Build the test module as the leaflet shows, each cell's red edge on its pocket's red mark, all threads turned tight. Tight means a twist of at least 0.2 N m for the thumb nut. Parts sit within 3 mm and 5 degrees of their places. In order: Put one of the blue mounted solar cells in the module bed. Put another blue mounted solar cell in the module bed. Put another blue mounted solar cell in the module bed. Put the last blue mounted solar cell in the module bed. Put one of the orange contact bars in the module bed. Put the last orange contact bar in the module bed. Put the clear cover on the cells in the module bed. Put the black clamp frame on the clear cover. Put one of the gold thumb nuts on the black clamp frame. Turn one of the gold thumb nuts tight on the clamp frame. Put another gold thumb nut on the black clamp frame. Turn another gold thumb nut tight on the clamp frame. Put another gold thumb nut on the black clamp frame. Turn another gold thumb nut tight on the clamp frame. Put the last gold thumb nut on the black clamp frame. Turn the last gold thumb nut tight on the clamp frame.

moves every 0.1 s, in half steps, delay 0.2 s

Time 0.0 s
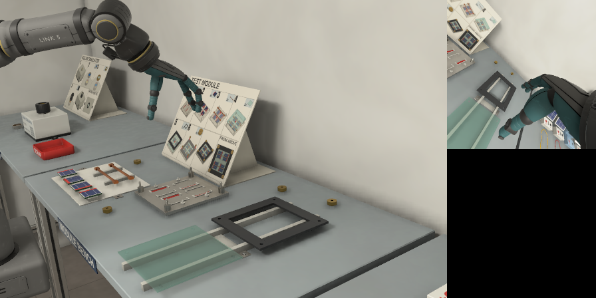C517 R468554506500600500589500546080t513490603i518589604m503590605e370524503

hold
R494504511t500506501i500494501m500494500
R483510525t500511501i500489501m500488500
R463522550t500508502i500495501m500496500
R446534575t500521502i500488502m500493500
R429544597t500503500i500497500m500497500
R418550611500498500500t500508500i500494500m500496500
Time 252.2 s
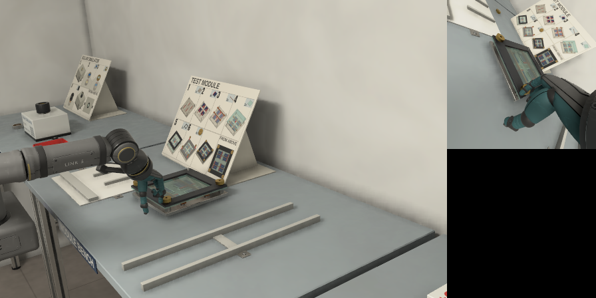C517 R444624552501600500547500588036t513505604i514570605m506537562e363576495

R522500527i498504499
R530500516i498504500e526506515
R535500504i498506499e524508514
R533500490i497505499e520512510
R529498479e511508506
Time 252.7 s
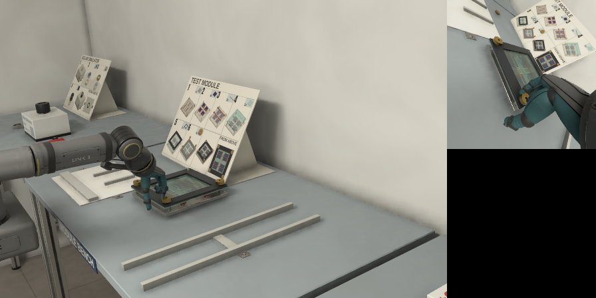C517 R446624558500600500546500589037t513505604i515572606m506537562e366575498

R519498472i497499500e504508501
R508498468i499496501e492506494
R496500463e486506489
R490500464i501494501e478506486
R501500483i501493501
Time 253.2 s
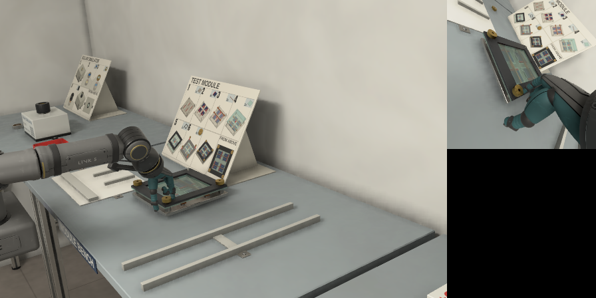C517 R450624554500600500547500588040t513505604i511579605m506537562e369577499

R515500507i502494501
R521500529i501498500
R515500542i501501500
R504498557
R495498562
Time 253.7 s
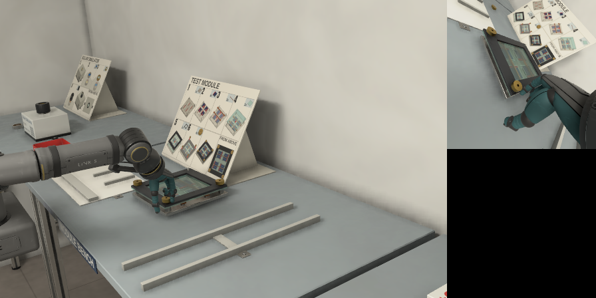C517 R452624553500600500547500588037t513505604i512572606m506537562e369577499

R495500549
R496500528
hold
hold
hold
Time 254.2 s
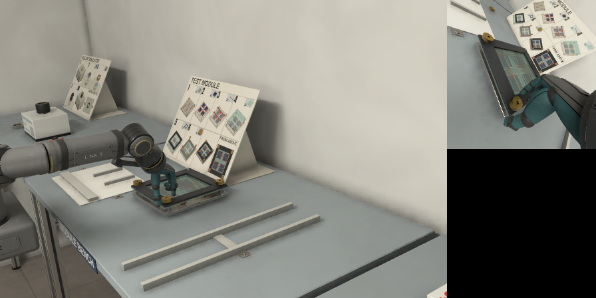C517 R451624562500600500547500588037t513505604i513573606m506537562e372575501

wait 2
R499500502500494500500t500506500i500496500
R499500502502488501500t500511500i500490500
R499500502502488501500t500512500i500489500
Rt500511500i500489500
R502500501500496500500t500509500i500487500
Rt500509500i501487500
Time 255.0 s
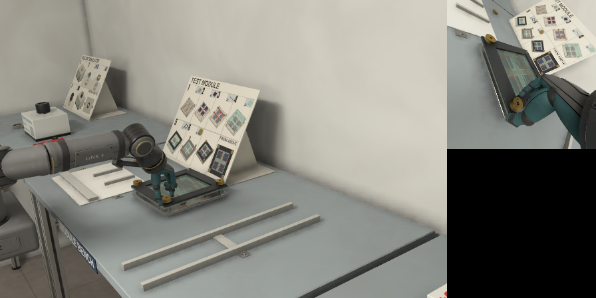C517 R451624562500600500543500590025t513514604i513565606m506537562e373576502

Rt500510500i501493500
R500500500t500505498i501491497
Rt502520493i504477490m500500498
Rt504532484i507465480m500500497
Rt504535482i506463478
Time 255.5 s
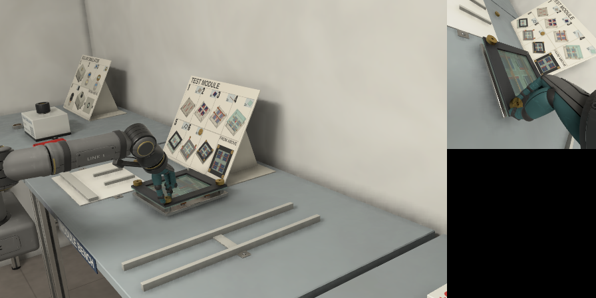C517 R451624562500600500541500591011t513522605i513556606m506537562e373577502

Rt506537481i505462477m500500497
R500498500m500500497
hold
Rm500500497
hold
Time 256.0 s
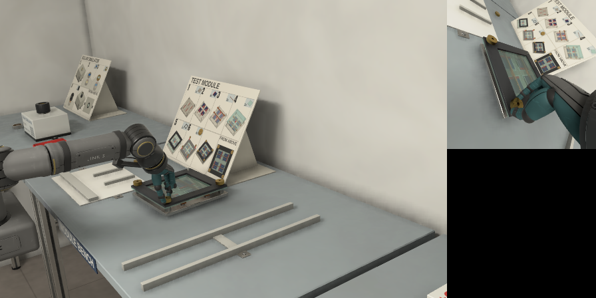C517 R451624562500600500541500591009t511523604i513554605m506537558e373577502

hold
R500498500500502500500m500500498
R500498500500508500500
R500498500500516500500e494496495
R500498500500526500500t507537481i508463478m500501498
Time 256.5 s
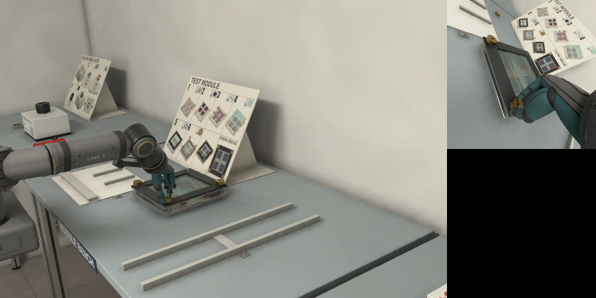C517 R451624562500600500541500591009t512523604i513554605m506537555e373577502

R500498500500536500500
R500498500500542500500
R500498500500544500500
R500498500500544500500
R498498499500544500500
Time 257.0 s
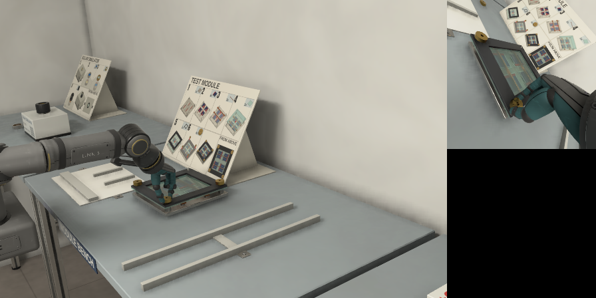C517 R451624562500600500557500582010t513523604i513554605m506538552e370573501

R498498499500542500500
R498498499500544500500e486444517
R500498500500544500500
R500498500500544500500
R500498500500544500500
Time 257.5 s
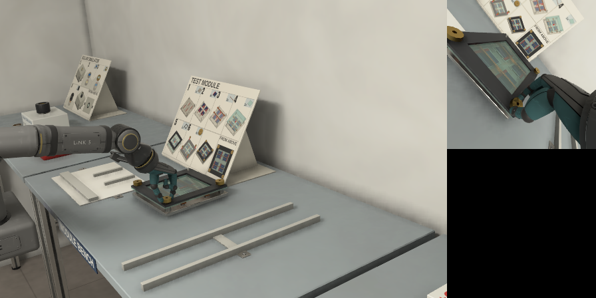C517 R451624562500600500579500561010t514523604i513554605m506538552e367562503

R500498500500542500500
R500498500500540500500
R498498499500534500500
R498498499500524500500
hold
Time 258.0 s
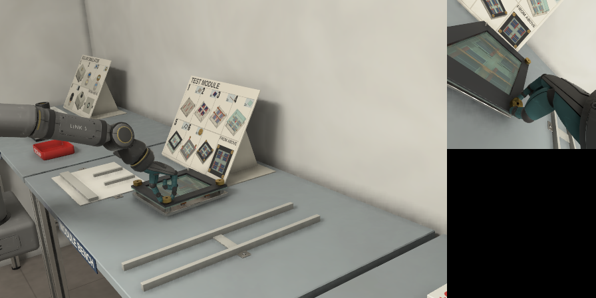C517 R451624562500600500593500538010t514523604i513554605m506538552e366550510

hold
hold
hold
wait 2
R500498500500506500500
R500498500500512500500
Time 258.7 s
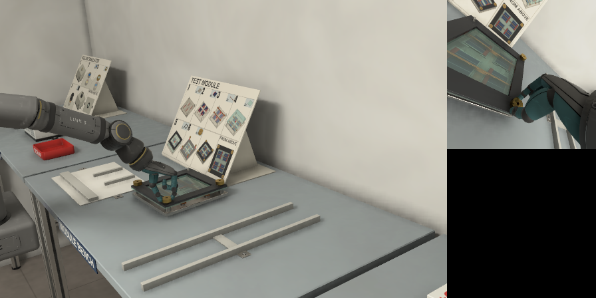C517 R451624562500600501597500525010t513523604i513554605m506538552e366546513

R500498500498520499500
R500498500497528500500e502480527
R500498500499536502500
R498498499500540500500
R498498499500540500500
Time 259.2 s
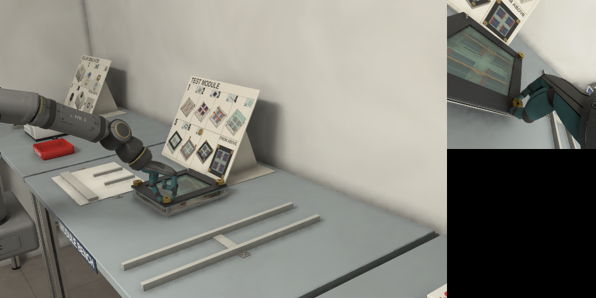C517 R451624562501600500599499516010t512523604i513554605m506538552e366544516

R498498499500538500500
R498498499500532500500
R498498499500526500500
Rt511536480
hold
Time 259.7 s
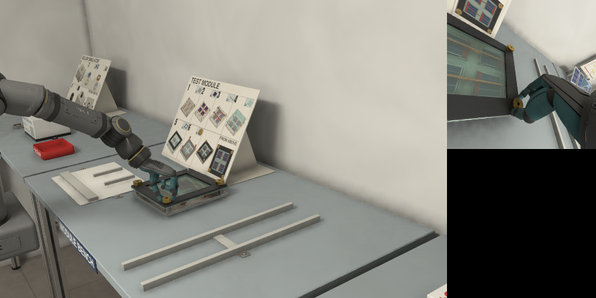C517 R451624562500600501600500491010t509524604i513554605m506538552e367541523

R500498497499504502500
hold
hold
hold
hold
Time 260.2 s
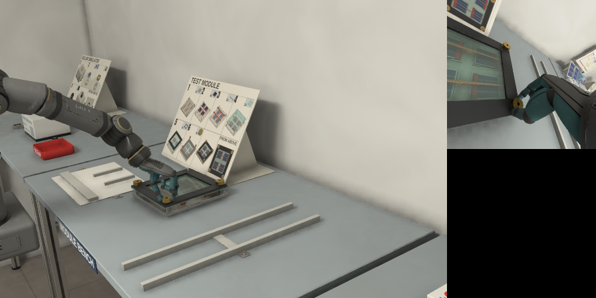C517 R451624562500600500599500484010t509524604i514554605m506538552e368540524

R498498499500506500500t512537480
R498498499500510500500
R498498499500518500500
R498498499500522500500
R498498499499524502500
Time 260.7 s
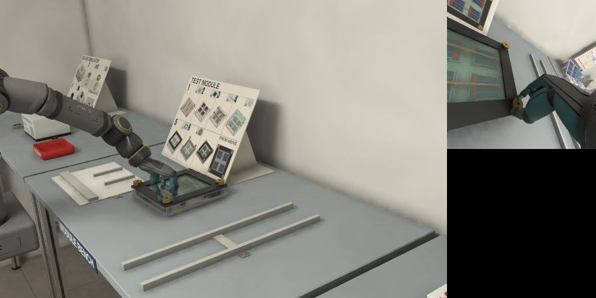C517 R451624562501600500598500481010t511524604i513554605m506538552e368540525

R498498499499520502500e509502507
R498498499499514502500
hold
R498498499500504500500t513537480i508463479
hold
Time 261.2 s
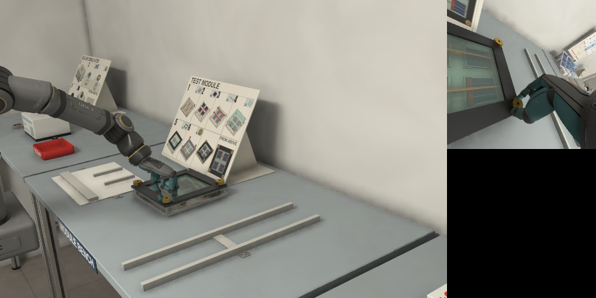C517 R451624562500600500595500469010t510524604i514554605m506538552e370540527

hold
hold
hold
Rt506521493i503479492
Rt499500500i500499500
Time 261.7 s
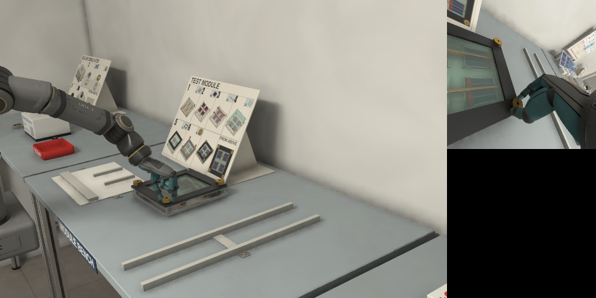C517 R451624562501600500595499468010t512523604i513554605m506538552e370540527

Rt500499500i501501500
Rt501499500i501501500
Rt501499500i500501500
Rt501498500i500502500
Rt501492499i500508499m500499504
Rt501491500i500511499m500498506
Rt501494500i500507499m500499507
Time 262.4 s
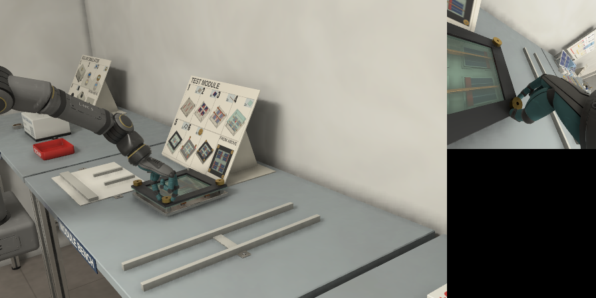C517 R451624562500600500595500467015t512521604i513558606m506538552e370540527

Rm499500505
Ri500499500m499500504
hold
Rm500500502
hold
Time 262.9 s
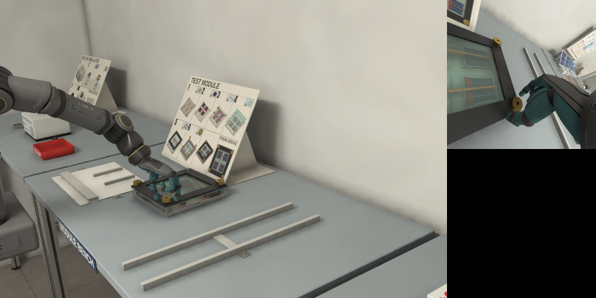C517 R451624562500600500595500467026t513513604i513566605m505536561e370540527

hold
R500480500
R498462506
R489454537500492500500
R478460574500482500500e491486518
R466478611500474500500e503492525
R459492633500468500500e517500531
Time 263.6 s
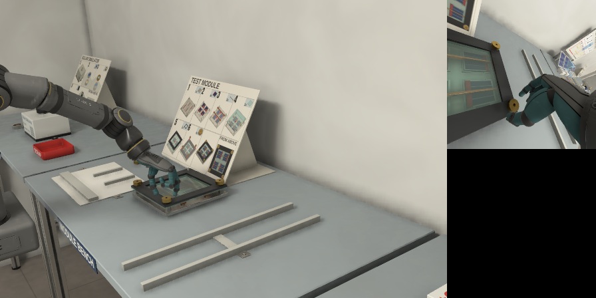C517 R451620563500600500595500468026t513513604i513566605m505537562e368538528

R456502646500466500500e526504538
R454506649500464500500e532508543
R453506651502464501500e537512547
R454506649502464501500e540518552
R454506649502464501500e541522558
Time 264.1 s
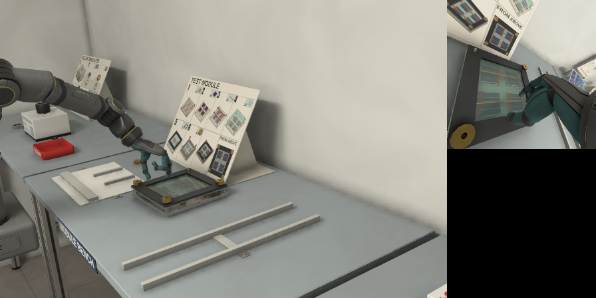C517 R443617589501600500599499489026t513513604i513566605m505537562e371538534

R454508649500464500500e542526563
R453508651500464500500e543530569
R453508651500464500500e540534575
R453508651502464501500e537538580
R454506649500464500500e530542585
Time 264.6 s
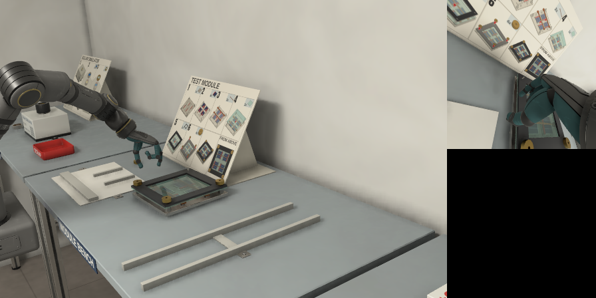C517 R433619619500600500599500514026t513513604i513566605m505537562e379542546

R453506651503464500500e525546588
R452508648501464498500e518550593
R453508644503466500500e510550594
R458510635501468498500e502550591
R468518602501476498500
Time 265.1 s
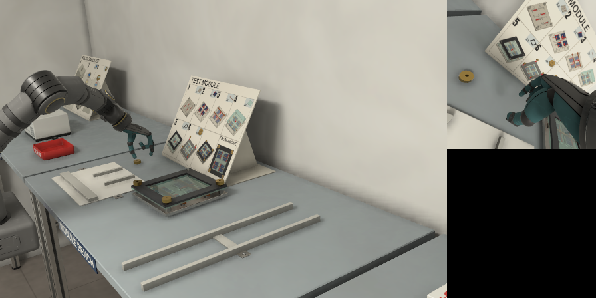C517 R425620647500600500594500535026t513513604i513566605m505537562e385551564

R481528566501484498500
R491526531
R497514513502496501500
R500506503
hold
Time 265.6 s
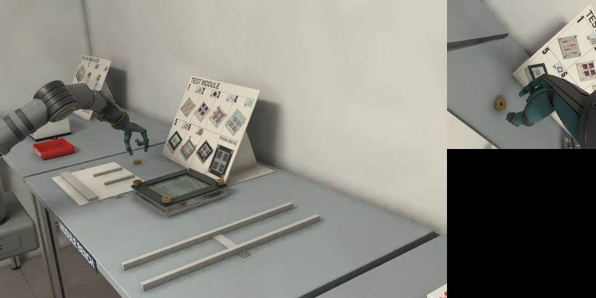C517 R417625669500600500585500552026t513513604i513566605m505537562e386559578

hold
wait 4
R501498496
hold
hold
R501498498
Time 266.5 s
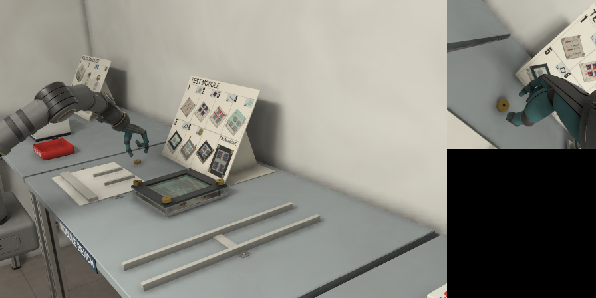C517 R417625670500600500585500553026t513513604i513566605m505537562e386559578

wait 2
R491516505
R484534510
R483544512
R487544510
R493530505
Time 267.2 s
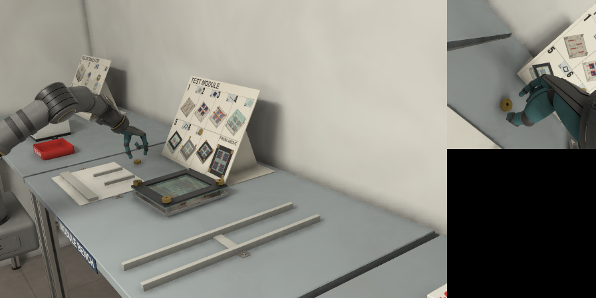C517 R416628671500600500585500553026t513513604i513566605m505537562e386560579

hold
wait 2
R501500498
hold
Rt500505500i500495500
hold
